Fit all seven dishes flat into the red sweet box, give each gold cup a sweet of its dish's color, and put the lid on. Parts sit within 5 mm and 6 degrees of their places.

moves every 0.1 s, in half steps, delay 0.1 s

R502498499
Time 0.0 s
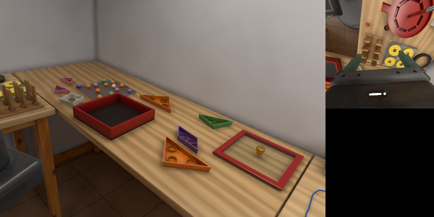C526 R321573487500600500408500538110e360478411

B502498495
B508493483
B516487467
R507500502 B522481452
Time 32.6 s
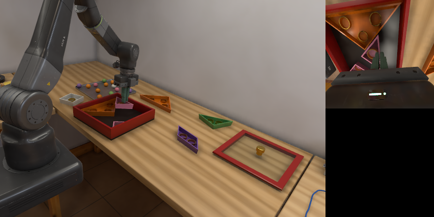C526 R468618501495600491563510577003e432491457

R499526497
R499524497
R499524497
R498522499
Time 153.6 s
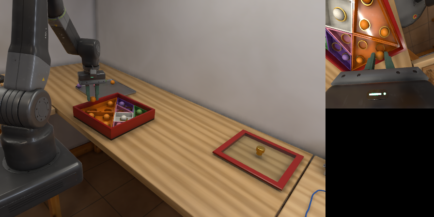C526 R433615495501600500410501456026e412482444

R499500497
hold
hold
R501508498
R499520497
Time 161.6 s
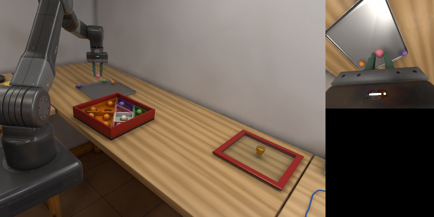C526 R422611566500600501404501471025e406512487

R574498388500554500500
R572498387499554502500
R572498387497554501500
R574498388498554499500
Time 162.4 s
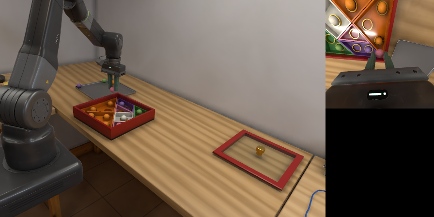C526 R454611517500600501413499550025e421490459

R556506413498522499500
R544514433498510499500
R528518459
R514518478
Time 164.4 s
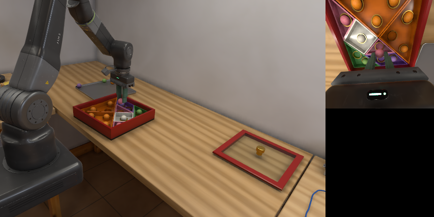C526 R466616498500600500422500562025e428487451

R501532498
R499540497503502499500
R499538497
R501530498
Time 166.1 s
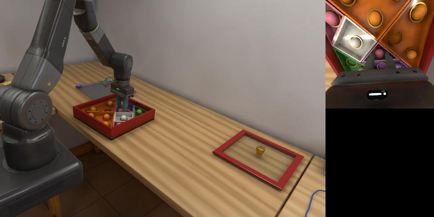C526 R466628498500600500423500563031e431493460

R498470499
R491448506
R478436517500498500508
R452444543500496500500
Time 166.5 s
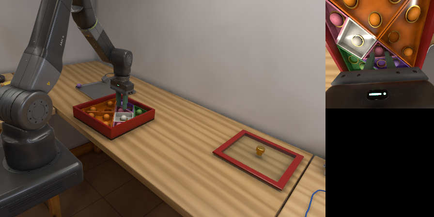C526 R465622499500600500423500563031e429490455

R426464570500496500500
R412484582500494500500
R408496584500494500500
R409500582499494502500
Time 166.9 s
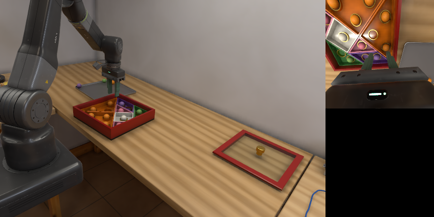C526 R451613513501600500421500561039e420488456

R409500582499492502500
R410498585502492501500
R411500583502492501500
R412500582502492501500
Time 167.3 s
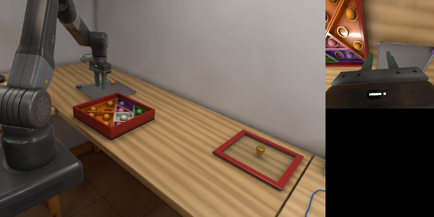C526 R431613532501600500417501556039e411494466

R411500583502494501500
R409498582502494501500
R410500581501492503500
R415506577
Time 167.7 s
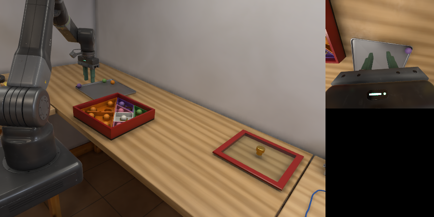C526 R412614552501600500415501552039e402502476

R422516572500496500500
R443530554
R463540533
R481534516
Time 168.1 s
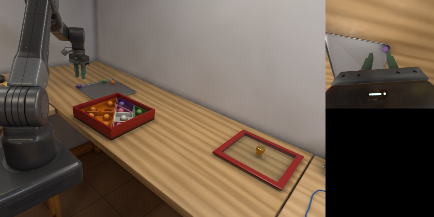C526 R395618567501600499413501549039e393514487

R492522505
R501510498
R502502497
hold
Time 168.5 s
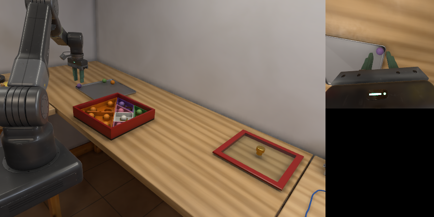C526 R393623570500600499413501549039e392518490

hold
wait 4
R499504497
R497514498502500501500
R497524498
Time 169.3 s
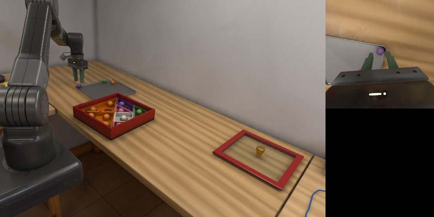C526 R393624570500600500413500549039e392518490

R499526497
R501522498
R501514498
R499506497
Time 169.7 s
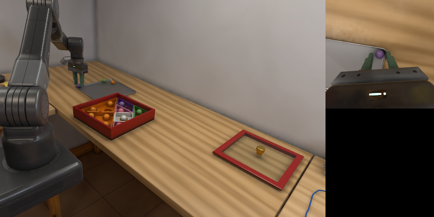C526 R393630570500600500413500549039e391521492

hold
hold
R501498498500500500485
hold
hold
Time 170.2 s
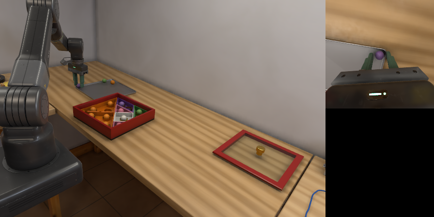C526 R393631570500600500413500549039e391521492

hold
hold
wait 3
R499486497
R499470497
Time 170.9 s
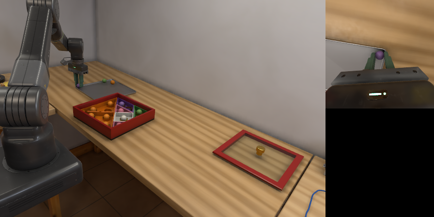C526 R393630570500600500413500549026e391521492

R503444495
R510426492
R537424471500506500500
R565436448500514500500
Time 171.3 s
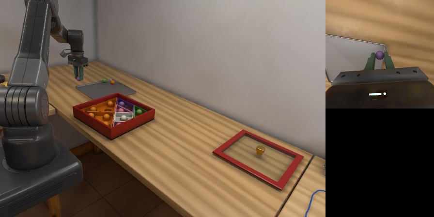C526 R394618569500600500413500549026e392516488

R587460432500522500500
R596484425498526499500
R600496426498528499500
R600498426500530500500
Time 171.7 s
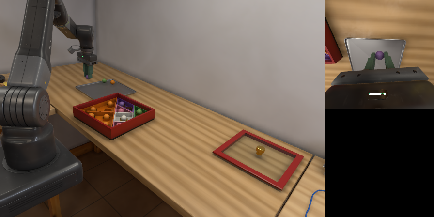C526 R413611554500600500423500564026e402503478

R600498423500530500500
R600496423499528497500
R600498423499528497500
R600498423500528500500
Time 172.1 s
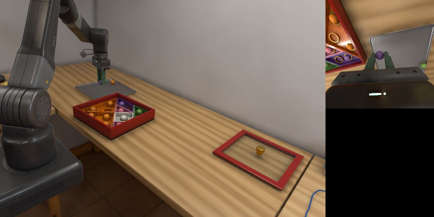C526 R435611537500600500439500579026e412496469

R600498423500530500500
R598498425498528499500
R595500427498522499500
R589502433498518499500
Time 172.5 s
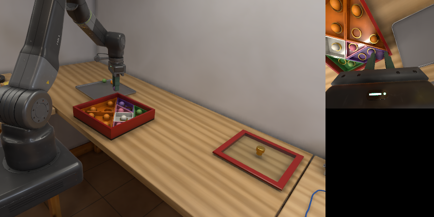C526 R457611520500600500457500590026e422491461

R574508442
R555514457501504498500
R533516473
R516516486
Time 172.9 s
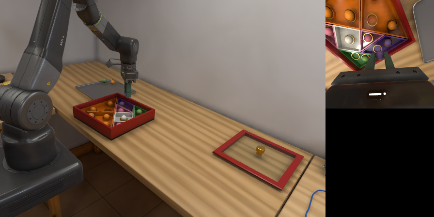C526 R471614509500600500463500593026e430490456

R506510494
hold
hold
hold
R498498499
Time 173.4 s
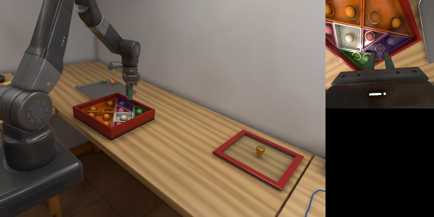C526 R473615508500600500463500593026e432491457

hold
R498498499
R497500501
hold
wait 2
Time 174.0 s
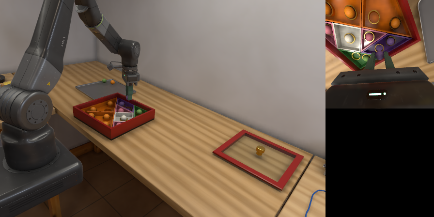C526 R472616509500600500463500593026e432491457

R499506497
R499516497
R500530496
R502540497
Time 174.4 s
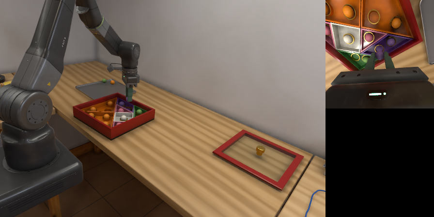C526 R473618509500600500463500593026e432492459

R499538497499500502500
R499530497
R499522497
R499516497501500498505
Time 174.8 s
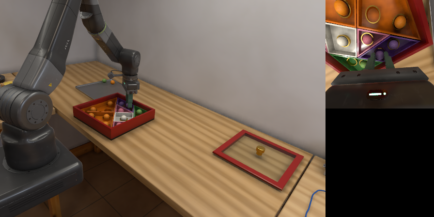C526 R473626508500600499463500593026e435496463

R499508497
hold
hold
hold
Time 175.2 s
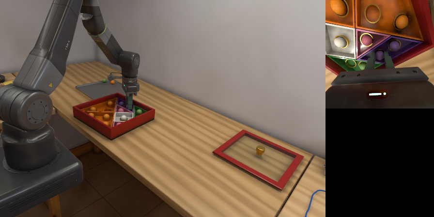C526 R473628508500600500463500593031e435497465

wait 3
R498486499
R497470501
R493446512
R486432531502498501507
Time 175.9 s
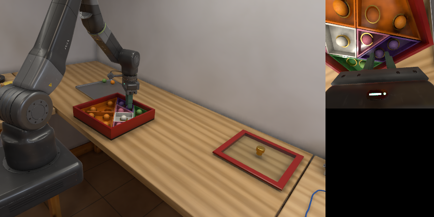C526 R473625509500600500463500593031e434495463

R471446566502492501500
R456468597501486498500
R447488616501482498500
R446496617502482501500
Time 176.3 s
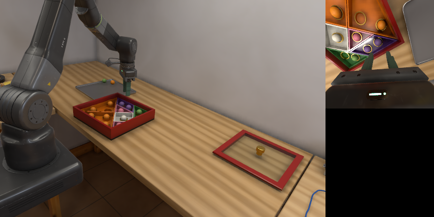C526 R467614523501600501458500591038e429495464

R447500616502480501500
R447498616503480499500
R447498616504480500500
R447498616504480500500
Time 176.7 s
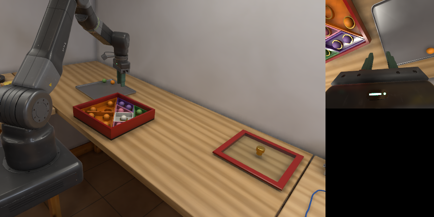C526 R455614549501600501445500584038e423504478

R449498617504480500500
R448500614504480500500
R450506610503484499500
R453514603503486499500
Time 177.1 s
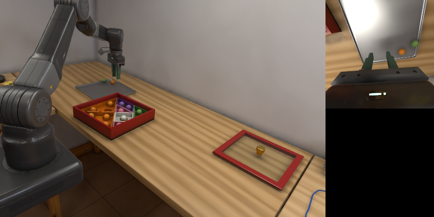C526 R444614576500600503433498574038e418520492

R463528578
R477540552503496502500
R489536526
R497524508
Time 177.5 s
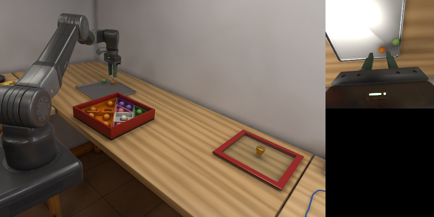C526 R436620594500600504428497569038e415540504

R500510500
hold
hold
hold
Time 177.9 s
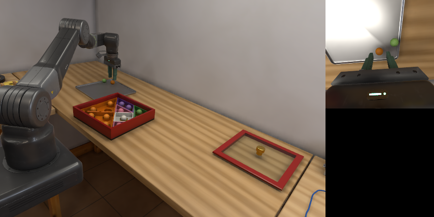C526 R436624595500600505428497569038e414543505

hold
hold
R502498497
R503496495
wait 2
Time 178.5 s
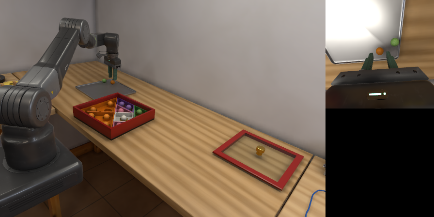C526 R436623595500600505428496569038e415543505

hold
R499506497501500498500
R499516497499500497500
R499524497
R501526498
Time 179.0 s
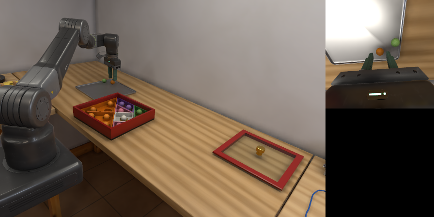C526 R436625595501600505428497569038e414543505

R501520498
R501514498
R501508498
hold
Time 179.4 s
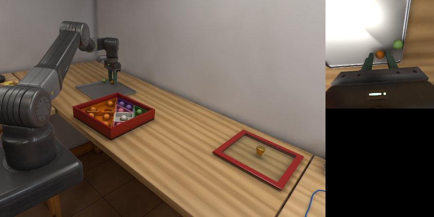C526 R436630595501600504428498569038e414546506

hold
R499496497502500501486
hold
hold
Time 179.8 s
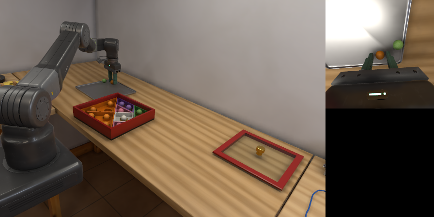C526 R436631596501600505428497569038e414546506

hold
hold
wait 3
R499486497
R500470496
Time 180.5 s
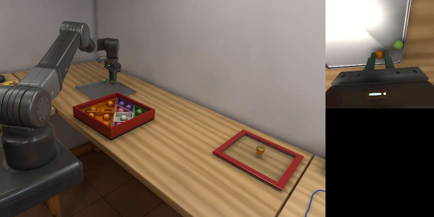C526 R436631596500600505428497569026e415546506

R500446496
R501428487
R506424457498500499500
R512434420
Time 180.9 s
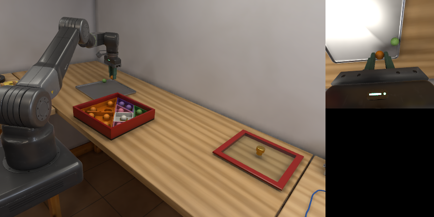C526 R437621595500600505428497569026e414540504

R516456395
R520480381497500501500
R519494378
R519498378
